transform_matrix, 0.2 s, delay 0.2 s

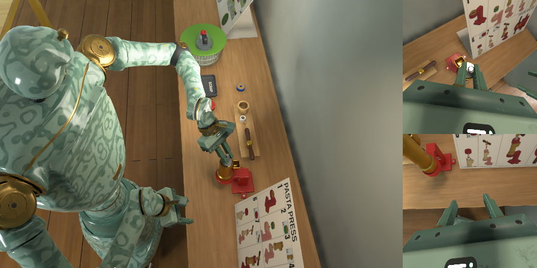R 402 -57 176, 50 26 -82, 46 -89 0, 60. L 495 136 245, 53 -28 -80, -47 -88 -1, 15. Camera 533 -356 1198, -13 50 -85, 97 24 -1
right matrix: 0.729 0.464 0.503 0.402 0.383 -0.886 0.262 -0.057 0.567 0.002 -0.823 0.176; gripper: 0.060
left matrix: 0.705 -0.468 0.533 0.495 -0.378 -0.884 -0.277 0.136 0.601 -0.007 -0.799 0.245; gripper: 0.015

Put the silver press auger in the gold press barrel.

right matrix: 0.729 0.464 0.504 0.402 0.383 -0.886 0.262 -0.057 0.568 0.002 -0.823 0.176
left matrix: 0.705 -0.468 0.533 0.494 -0.378 -0.884 -0.276 0.136 0.600 -0.007 -0.800 0.227; gripper: 0.000
